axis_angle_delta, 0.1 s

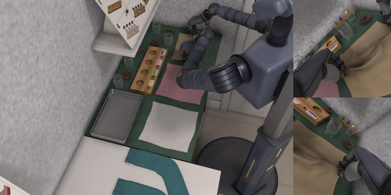R 701 -143 37, 2 1 -100, 76 64 3, 3, tips 14 33 124, 21 46 124, 4 55 124, -13 48 122, -28 49 109. L 568 7 36, 2 2 -100, -84 -54 -3, 0, tips 17 -40 122, 21 -55 124, 4 -47 125, -13 -47 122, -28 -49 109. Base. Camera -475 883 1372, 54 -30 -79, -54 -84 -5

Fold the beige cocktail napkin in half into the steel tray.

right position: -0.1 0.1 0.8; rotation: 0.62 -0.79 -0.01 1.1; gripper: 0.0; thumb: 0.2 0.9 -0.3; index: -0.1 -0.5 -0.2; middle: 0.0 0.0 0.0; ring: 0.0 0.0 0.0; little: 0.0 0.0 0.0
left position: -0.1 0.1 0.8; rotation: 0.59 -0.81 -0.06 1.1; thumb: -0.2 -0.2 0.0; index: 0.0 0.0 0.0; middle: 0.0 0.2 -0.1; ring: 0.0 0.0 0.0; little: 0.1 -0.1 0.0
base: 0.0 0.0 0.0
